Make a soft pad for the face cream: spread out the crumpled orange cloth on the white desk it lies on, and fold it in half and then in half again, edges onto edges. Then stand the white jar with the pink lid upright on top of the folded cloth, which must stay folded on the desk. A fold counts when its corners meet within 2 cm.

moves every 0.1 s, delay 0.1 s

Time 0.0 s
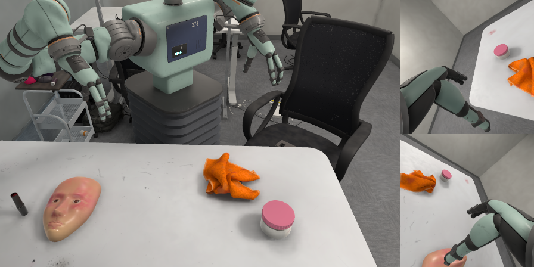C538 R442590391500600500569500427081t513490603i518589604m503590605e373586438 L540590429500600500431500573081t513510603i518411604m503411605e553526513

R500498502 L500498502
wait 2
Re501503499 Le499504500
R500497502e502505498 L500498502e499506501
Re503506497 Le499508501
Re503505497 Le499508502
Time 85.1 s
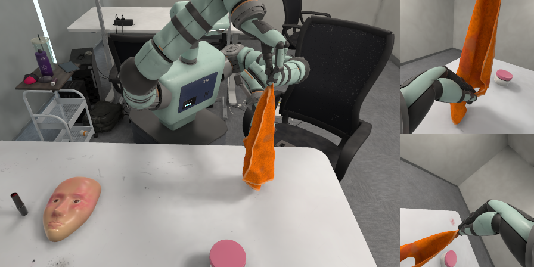C538 R536569383508597476556476421000t512536605i518540605m504541607e463581411 L532622396446562443425497567000t514464606i519456606m504466603e583615492

hold
hold
hold
hold
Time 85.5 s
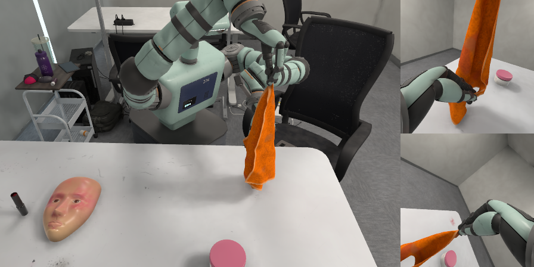C538 R536569383508597476556476421000t512536605i518540605m504541607e463581411 L532622396446562443425497567000t514464606i519456606m504466603e583615492

hold
hold
hold
hold
hold
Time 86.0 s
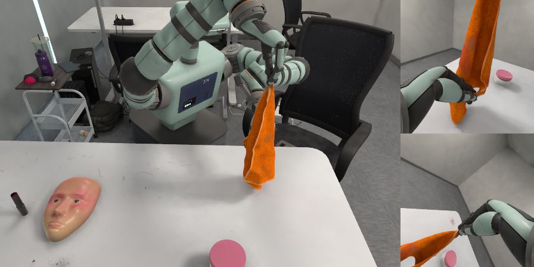C538 R536569383508597476556476421000t512536605i518540605m504541607e463581411 L532622396446562443425497567000t514464606i519456606m504466603e583615492

hold
hold
R502500499500499499500 L504498504500500498500
R504502496499498499500 L509497507501500495500
R508505491498497498500 L515496511502499491500
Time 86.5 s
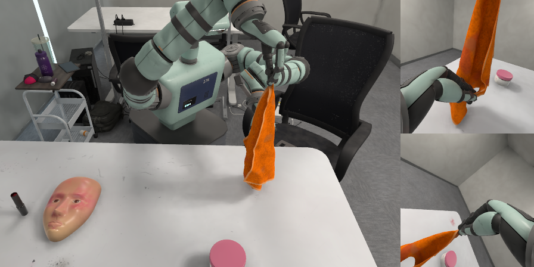C538 R536569383508597476556476421000t512536605i518540605m504541607e464581411 L533622396446562443425497567000t514464606i519456606m504466603e584614493

R512507487498495497500 L520493515502499487500
R514508484498494496500 L524489518503499485500
R514509483497494496500 L527486519504499484500e510482518
R514510483497494496500 L528482519504499484500
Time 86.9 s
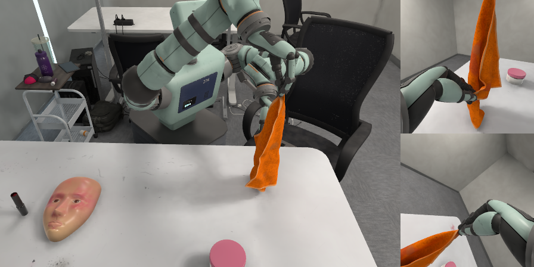C538 R541572378513596475560472425000t512536605i518540605m504541607e465586408 L540621401458571444425507566000t514464606i519456606m504466603e587607498

R514510483498494496500 L528477517504499484500
R513509483498494496500 L526473515504499484500
R512509483497494496500 L525470512503499484500
R513509484497494496500 L524469508503499484500
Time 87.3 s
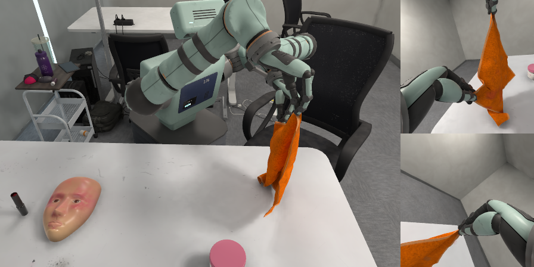C538 R548578368522594473565466433000t512536605i518540605m504541607e467592405 L555612409480584449428523565000t514464606i519456606m504466603e589597506

R513509483498494496500 L524469505503499485500
R514509483497494495500 L524469501503499485500
R514509483497494495500e508510497 L523469497503499484500
R513509483498494496500e510509499 L520470493503499484500
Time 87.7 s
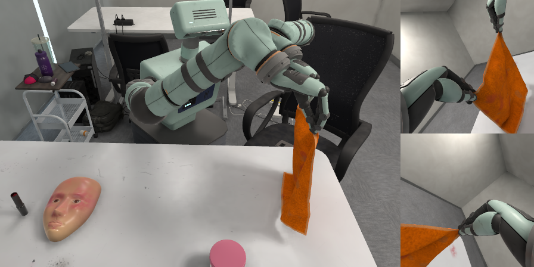C538 R555582360530591472569459440000t512536605i518540605m504541607e469597403 L567599411501588453434536566000t514464605i519456606m504466603e586588511

R511508485498494496500e511508499 L517473492503499486500
R508506489498496497500 L513481495502499489500
R506504494498498498500 L509487497501499493500
R503501499499499499500 L504492500500500496500
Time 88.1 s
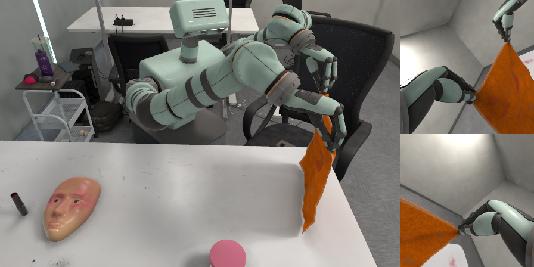C538 R560586353537589473571454447000t512536605i518540605m504541607e472600403 L575588407519588458442545568000t514464605i519456606m504466603e580582509

hold
L500499502
R499498502
hold
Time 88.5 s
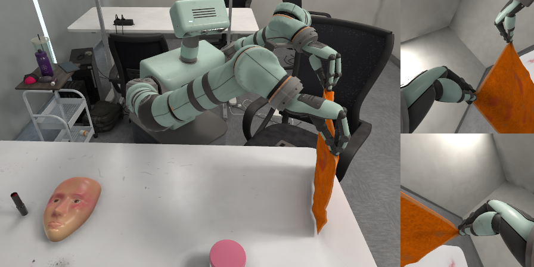C538 R561587352538588473571453448000t512536605i518540605m504541607e473601402 L576586407523588458443547568000t514464605i519456606m504466603e579581508

hold
hold
L500499501
hold
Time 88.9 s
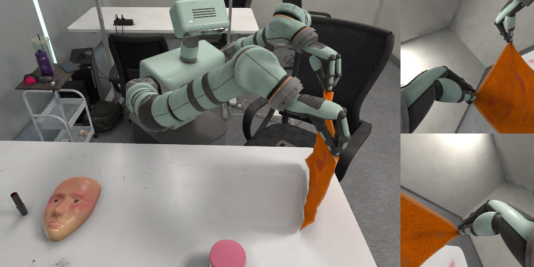C538 R561587352538588473571453448000t512536605i518540605m504541607e473601402 L576587407523588458443547568000t514464605i519456606m504466603e579581508

L499499502
Le501506496
hold
hold
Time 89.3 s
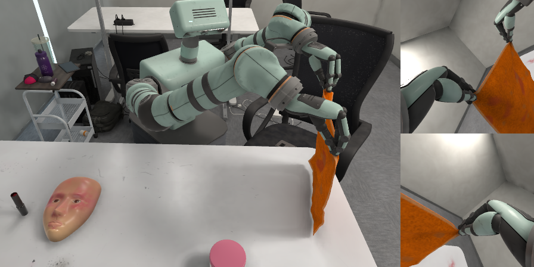C538 R561587352538588473571453448000t512536605i518540605m504541607e473601402 L576587407523588458443547568000t514464605i519456606m504466603e579582508

hold
hold
hold
hold
